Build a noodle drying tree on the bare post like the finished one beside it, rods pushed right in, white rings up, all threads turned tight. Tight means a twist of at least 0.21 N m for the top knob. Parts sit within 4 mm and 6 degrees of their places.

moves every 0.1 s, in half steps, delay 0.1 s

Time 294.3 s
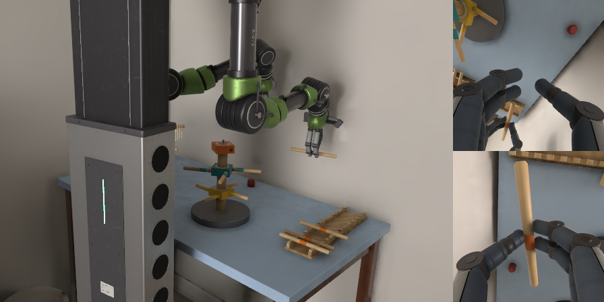C515 R575592598502599510455510411007t500488645i512512646m488512646e509545511 L531569624501600491527508596015t500517646i512484647m488484646e450537581

B502488568
B502488567
B502489562
B502491553
B501493541
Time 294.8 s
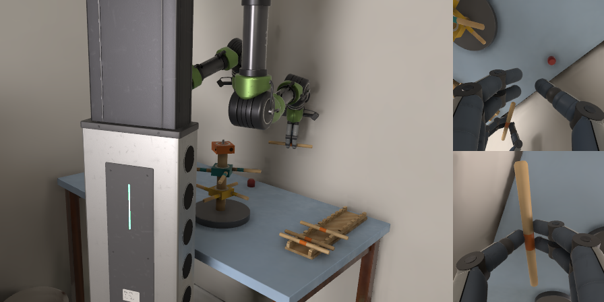C515 R559592624500599510478510403007t500488645i512512646m488512646e516545524 L510569638503600491503508600015t500517646i512484647m488484646e442537577

B500495527
B500498512
B496500502
B487501500
B477500502
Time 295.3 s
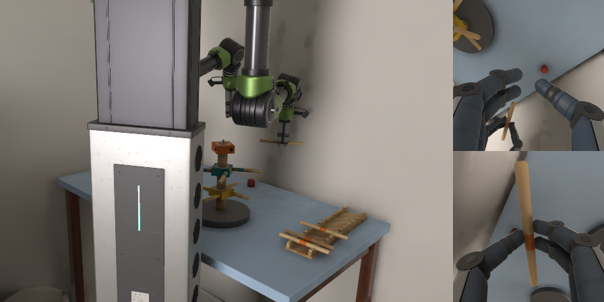C515 R553592630499600510485509402007t500488645i512512646m488512646e517545528 L504569641504600492496509600015t500517646i512484647m488484646e439537574

B468500504
B460500504
B452500505
Rt500509497m500490496 B446499506
B441499507
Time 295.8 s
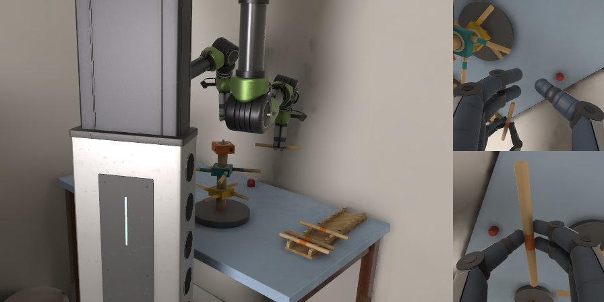C515 R547592610499599510486510401007t500488645i512512646m488512646e513545510 L497569620504600492494508599015t500517646i512484647m488484646e434537555

B437499507
B434500508
B432500508
B432500508
B433499507
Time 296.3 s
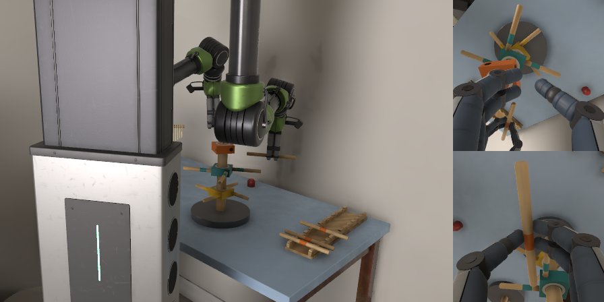C515 R538592578499599510489510401007t500488645i512512646m488512646e507545477 L488569586504600492491508599015t500517646i512484647m488484646e427537521

B435499507
B439499507
B444500507
B449500506
B456500505
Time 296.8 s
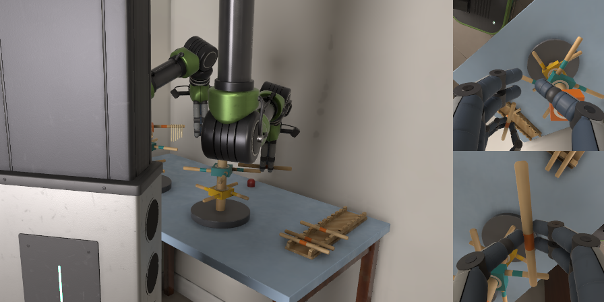C515 R530592546498599510492510401007t500488645i512512646m488512646e502545445 L480569553505600492489508599015t500517646i512484647m488484646e421537486

B464500504
B472500503
B481500502
B491500501
B499500497
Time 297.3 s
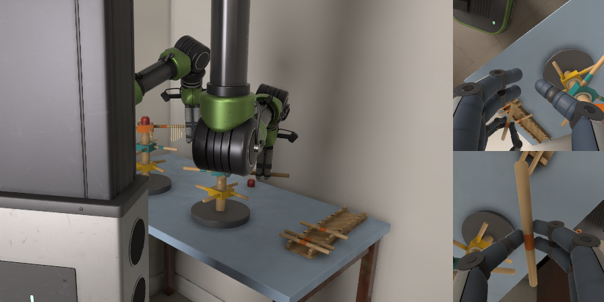C515 R527591531498599510493510401007t500488645i512512646m488512646e500545427 L476569537505600493488508599015t500517646i512484647m488484646e418537467

B503499487
B505498474
B506498461
B508497450
B509496441
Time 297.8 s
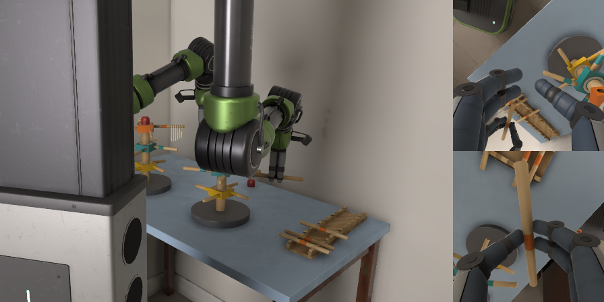C515 R538592526499600510484510402007t500488645i512512646m488512646e501545424 L489569537504600492497509600015t500517646i512484647m488484646e422537470

B511495434
R500500500 B511495429
B512495426
B512496426
B512496428
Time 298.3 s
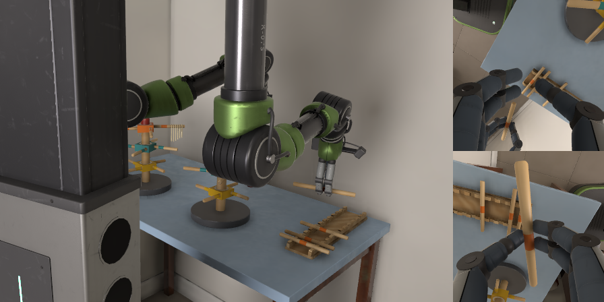C515 R568592502502599510459510409007t500488645i512512646m488512646e506545414 L523569526502600491523508597015t500517646i512484647m488484646e441537478

B511496433
B510496439
B508497448
B507497459
B505498471
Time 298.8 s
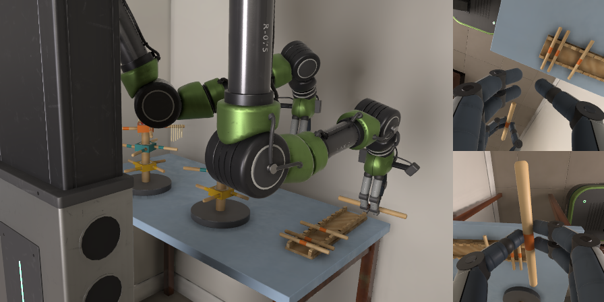C515 R588592476504599509439510421007t500488645i512512646m488512646e507545404 L550569509499600491545508589015t500517646i512484647m488484646e460537482

B503499484
hold
hold
hold
hold
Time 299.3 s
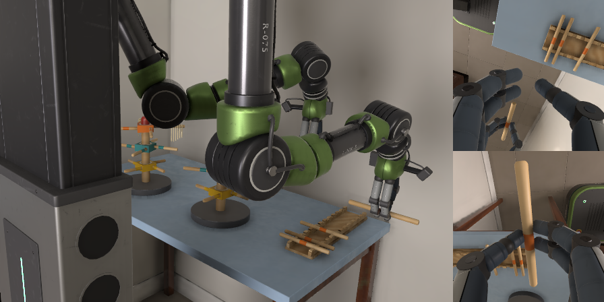C515 R591592471504599509436510424007t500488645i512512646m488512646e507545402 L554569506499600491548508587015t500517646i512484647m488484646e464537483

hold
hold
R498504499e502506501 L498506499e502506501
R496516500e502518501 L496516500e502518501
R496532500e502534501 L496532500e502534501
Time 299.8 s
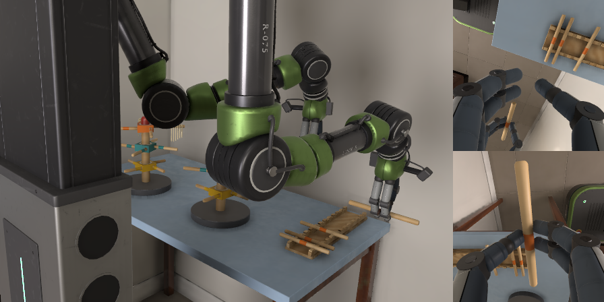C515 R591592471504599509436510424007t500488645i512512646m488512646e507546402 L554570505499600491548508587015t500517646i512484647m488484646e464537483

R496546500e502546501 L496546500e500546500
R498560499e502552501 L497560501e500552500
R498560499e502552501 L498562499e498554499
R498556499e502552501 L498556499e500552500
R498550499e502552501 L498550499e500550500
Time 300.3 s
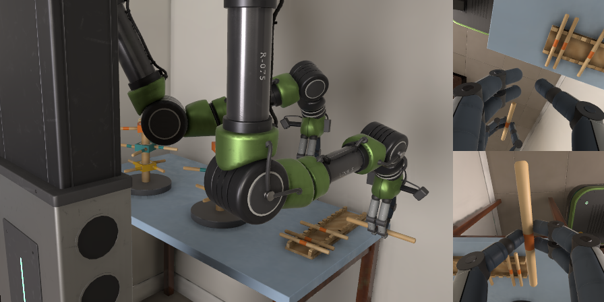C515 R591604471504599509436510424007t500488645i512512646m488512646e507555402 L554581506499600491548508587015t500517646i512484647m488484646e464547483

R497548501e502552501 L496548500e502550501
R497550501e502552501 L496550500e500552500
R497550501e502552501 L497550501e502552501
R498550499e502552501 L498550499e502552501
R498550499e502552501 L498550499e502552501
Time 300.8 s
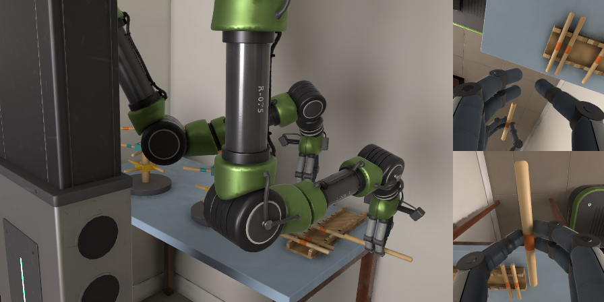C515 R591616471504599509436510424007t500488645i512512646m488512646e507566402 L554593506499600491548508587015t500517646i512484647m488484646e464558483

R498550499e502552501 L498550499e502552501
R498546499e502552501 L497548501e502552501
R496538498e502552501 L497538501e504550502
R497522501e502538501 L497524501e504536502
hold
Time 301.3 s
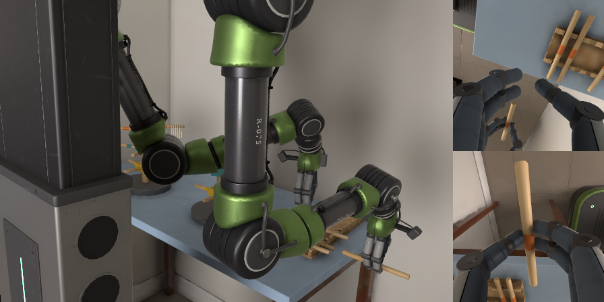C515 R591626471504599509436510424007t500488645i512512646m488512646e507578402 L554603506499600491548508587015t500517646i512484647m488484646e464570483

L496502498
R496500498 L496500498
hold
hold
hold
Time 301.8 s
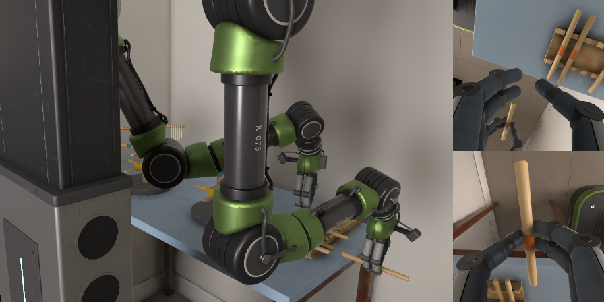C515 R591626471504599509436510424007t500488645i512512646m488512646e507580402 L554604505499600491548508587015t500517646i512484647m488484646e464572483

R496490518500492500500 L502510519502506501500
R493480537503482499500 L508522542501512503500
R497480559503468499500 L517542569503518504500
R506488572502458501500 L525560584503520504500
R514502576503454499500 L532576588504522502500
R515512572504456497500 L532584580503520499500
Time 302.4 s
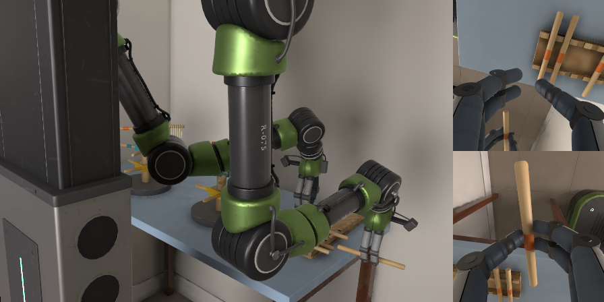C515 R591624479503599511449511415007t500488645i512512646m488512646e512580406 L557610515496600492556509583015t500517646i512484647m488484646e467570486

R511516559504464497500 L523580556504516497500
R507512544504474497500 L511570532
R502506523504484497500 L503544513
L498520504
hold
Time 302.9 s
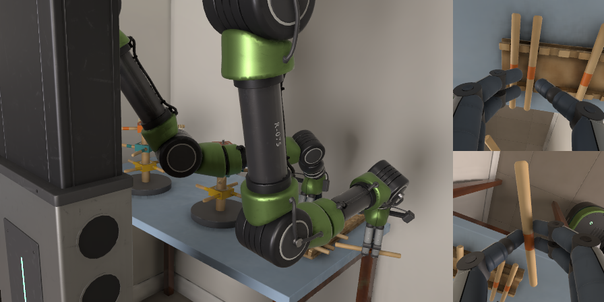C515 R594627491501599513472513405007t500488645i512512646m488512646e521579413 L562626527495600494564508576015t500517646i512484647m488484646e471568491

hold
hold
hold
hold
L498510499
L497522501
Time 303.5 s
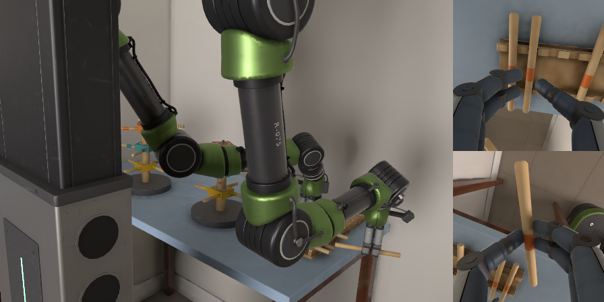C515 R594627492502599514473514405007t500488645i512512646m488512646e521579413 L562627527496600495564507577015t500517646i512484647m488484646e470568491

L497532501500502500500
L497536501
L498536499
L496536498t500499500
L498530499t500496498i500503499m500503499
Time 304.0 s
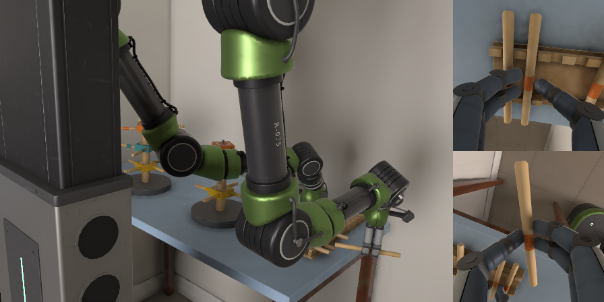C515 R594627492502599514473514405007t500488645i512512646m488512646e521579413 L562635527495600495565507576015t500517646i512484647m488484646e471568491

L498522499t500499500i500501500m500500501
Li500501500m500501500
Lm500499501
Li500499501
Lt500496500i500503501m500503501
Lt500495500i500499501m500499501
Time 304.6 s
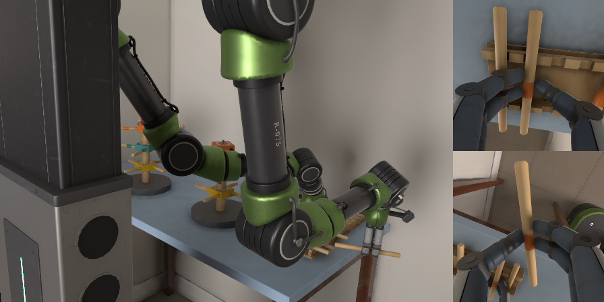C515 R594627492502599514473514405007t500488645i512512646m488512646e521579413 L562638527496600495565507576012t500516646i512487646m488487646e472567491

Lt500495500m500499500
Lt500497499i500503499m500503499
Lt500494496i500507497m500507497
Lt500490494i500510496m500510496
Lt500489494
Lt500489496
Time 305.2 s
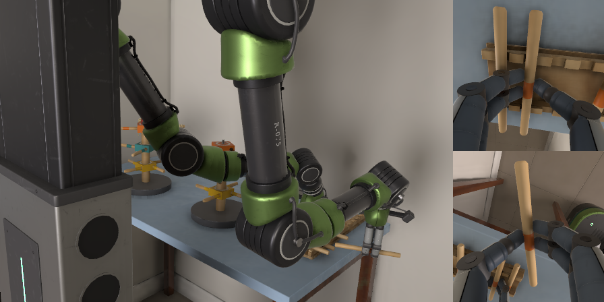C515 R594627492502599514473514405007t500488645i512512646m488512646e521579413 L562638527495600495565507576007t500513645i512488646m488489646e472567491

hold
Lt500490496
hold
hold
L496476500
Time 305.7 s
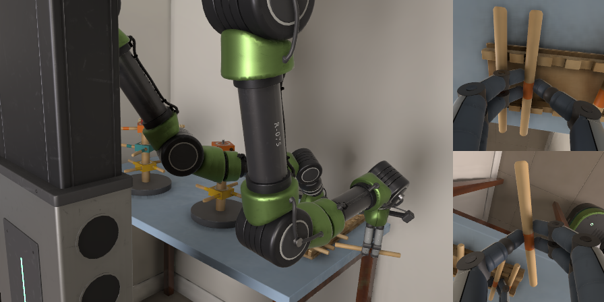C515 R594627492502599514473514405007t500488645i512512646m488512646e521579413 L562638527495600494565507576007t500512645i512489646m488489646e472567491

R496496504 L496450500
R480486522500496500500 L492418507502498496500
R462472546501490498500 L481402515502494492500
R442456576502484496500 L455396536501484480500
R430444599502482496500 L429396554501476471500
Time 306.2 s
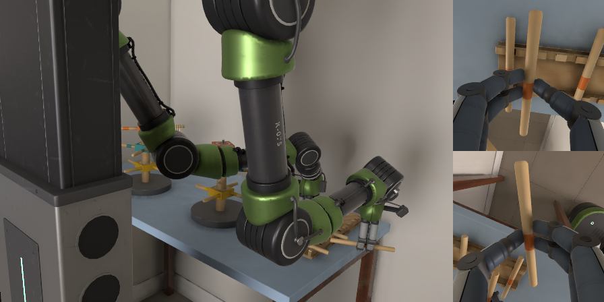C515 R590624496502599514476514404007t500488645i512512646m488512646e521579414 L560625529499600495563504577007t500512645i512488646m488489646e469569491

R427436616504480497500 L406400563500470464500
R428434623507478499500 L397400563499470462500
R429434625509478500500 L396404558498470463500
R431436625508478502500 L396408551496470467500
R432438623508478502500 L389412543494470472500
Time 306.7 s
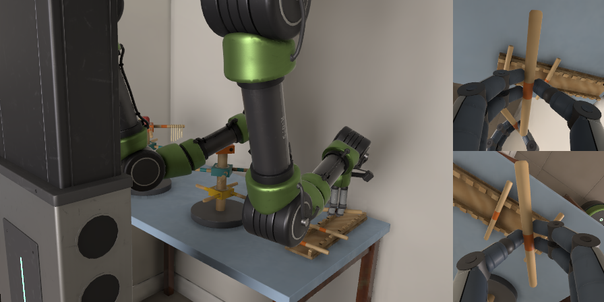C515 R575611522501598518492518402006t500488645i512511646m488511646e524576424 L541603542526596497544491589007t500512645i512488646m488489646e449577489

R434440619508478502500 L379414536491472478500
R435444613508480502500 L369416529488472483500
R436446607508482502500 L365420525487474489500
R439450601510484503500 L363424524487476496500
R439452595511484501500 L364428526486478502500
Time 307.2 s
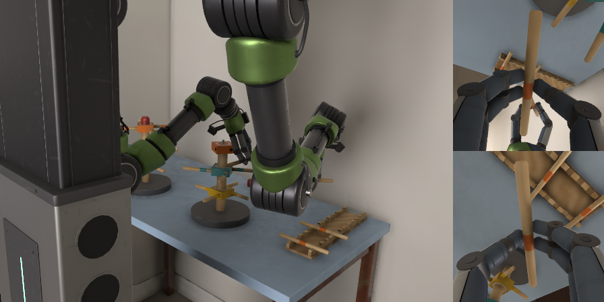C515 R561599548497597523507523403006t500488645i512511646m488511646e527569441 L515584550541591497523492597007t500512645i512488646m488489646e434580484

R441454591509486500500 L364432535482478509500
R440452589509486500500 L366436545481478515500
R437450591508486502500 L367442552482476522500
R433448594508484502500 L370454554486472529500
R430444597509484500500 L388482541495462538500
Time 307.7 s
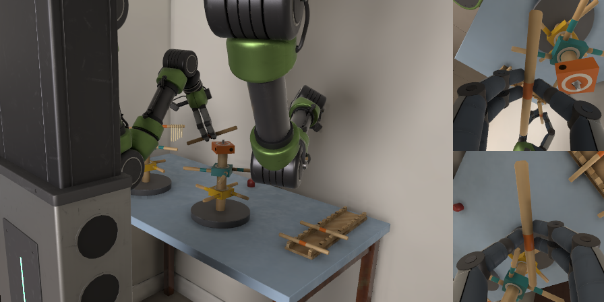C515 R548589569493596528517529406006t500488645i512511646m488511646e527561456 L485571559534594493505506600007t500512645i512488646m488489646e434579491

R427444593509484500500 L411510523505454543500
R431452580507488499500t500510496i500493498 L440532504517454546500
R439464564506490501500 L462544492527462545500
R447482543504492500500 L483544489529474537500
R454496529 L496540494524484528500
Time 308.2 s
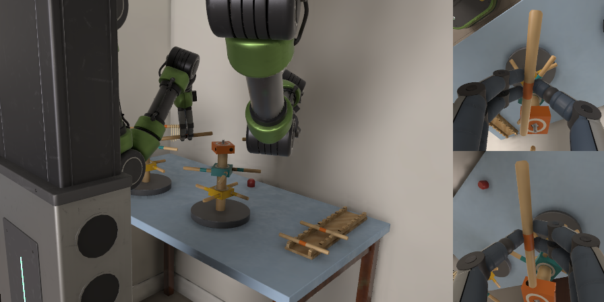C515 R533579588490594531527533409006t500488645i512512646m488511646e524549470 L468575563505600508474494596007t500512645i512488646m488489646e435579491

R471504514 L503526499516492517500
L503512499
R496500500502500501500
hold
hold
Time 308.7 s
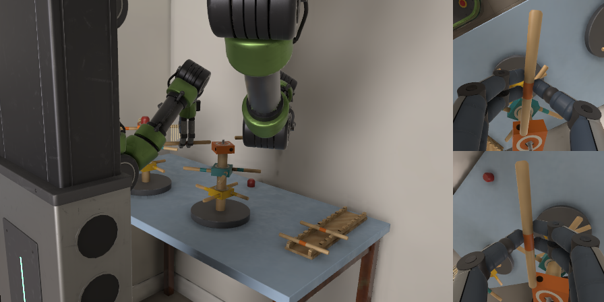C515 R528579591490594532528534410006t500488645i512512646m488511646e522546473 L468579563495598517471483594007t500512645i512488646m488489646e432580484

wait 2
R503498495 L502498496
hold
R503498495
L502500496
hold
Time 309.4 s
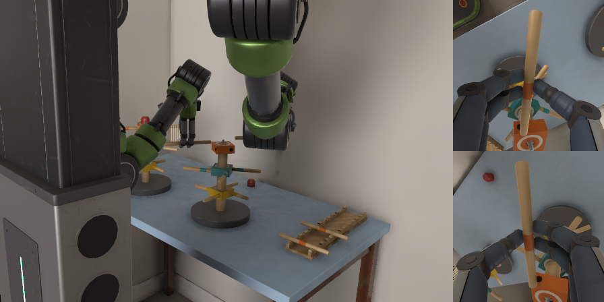C515 R528580591490594532528534410006t500488645i512512646m488511646e522546473 L469579563495598517471483594007t500512645i512488646m488489646e432580484

hold
hold
R498504495t500516493i500488495m500487494 L502504496t500485493i500514494m500513494
R496512494501500498500t500521489i500484493m500483492 L504512497t500480490i500517492m500517492
R494520495 L506520496i500518492
R492522494501498498500i500483493 L508522497
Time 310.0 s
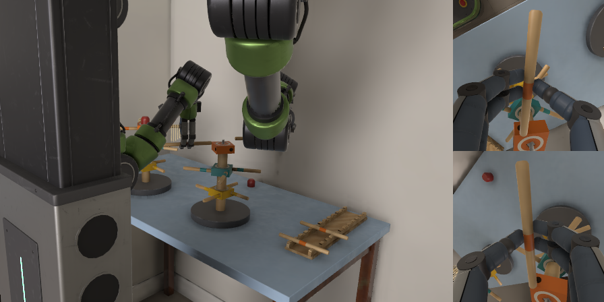C515 R528581591490594532528534410005t500489645i512511646m488511645e522547473 L469580563495598517471483594006t500512644i512489646m488489646e432580484

R489522495501498498500 L510522498
R488518492 L511518501
R488512492 L511510501
R490504493 L509504500
R491500496 L509500500
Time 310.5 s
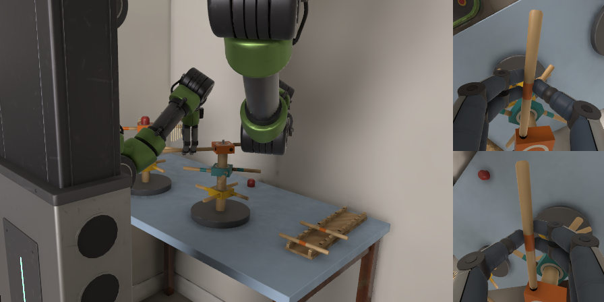C515 R526585590491594533529534411005t500489644i512511646m488511645e520549471 L471585563495598517471483594006t500511644i512489646m488489646e431580483

R493498496 L507498499
R493498496501498498500 L507498499
R491496496 L508498497500498500500
R489496499500494500500 L512498495500494500500
R487496503502490501500 L513498491500490500500
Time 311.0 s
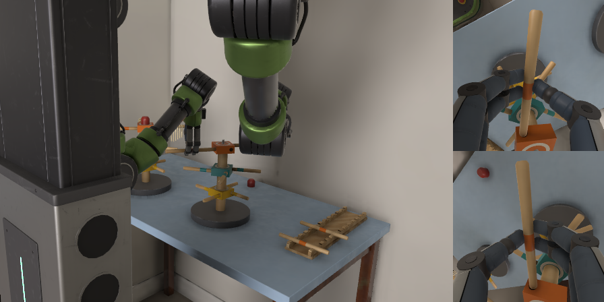C515 R524585590491594533530534411005t500489644i512511646m488511645e519549471 L473585564495598517470483594006t500511644i512489646m488489646e432580483

R487498505502486501500 L514498489500486500500
R485498504500486500500t500512494m500490496 L516498490500486500500
R486498502500490500500 L519498494
R487498498500494500500t500495505i500502503m500503504 L519498498500494500500
Rt500495505 L514498498
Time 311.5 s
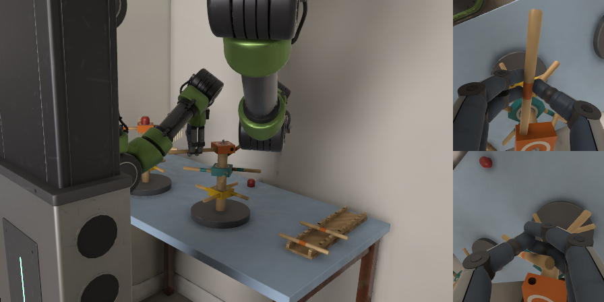C515 R521585591488594532538534414000t500499640i512504643m488504643e519547473 L475585562493599516462483591006t500512644i512489646m488489646e434579485

R497498496t500497504i500500502m500501503
Rt500501500i500498499m500499499
Rt500504498i500496498m500496498
Rt500512493i500489495m500489495 L501498498500500500500
Rt500519488i500484492m500484492
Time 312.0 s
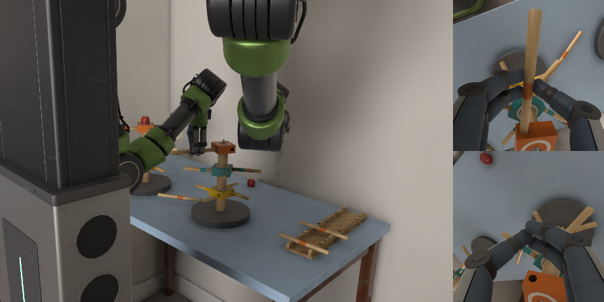C515 R520585591488594532539534414000t500496644i512505646m488505646e519547473 L476585562493599515461483590006t500512644i512489646m488489646e435579486

Rt500519489i500484492m500484492
Rt500517490
Rm500487493
Rt500513492i500488494m500489494 Lt500483492i500517492m500516493
Rt500507496i500493497m500494497 Lt500486494i500515493m500514494
Rt500503498i500496498m500497498 Lt500488495i500514494m500513495
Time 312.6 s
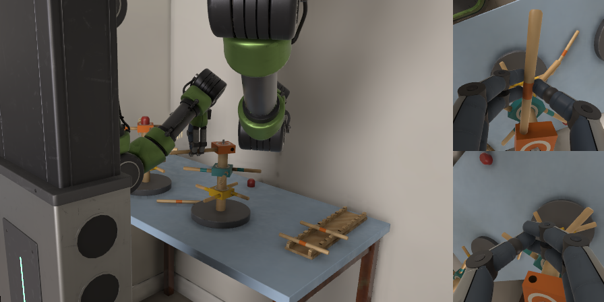C515 R520585591488594532539534414000t500499642i512502645m488503645e519547473 L476585562492599515461483590006t500512644i512489646m488489646e435579486

R506498496502494492500t500499499i500500499m500500499 Lt500489496i500513495m500512496
R513500497505488480500t500491501i500508501m500508501 Lt500490496i500512495m500511496
R522502500508480466500t500485502i500514502m500514502 Li500511495m500510496
R529504501511472456500t500485502i500514502 Lt500490496
R536506500512466448500t500490502i500509501 Li500510496
R539506502513462442500t500496501 Lt500491497m500509496
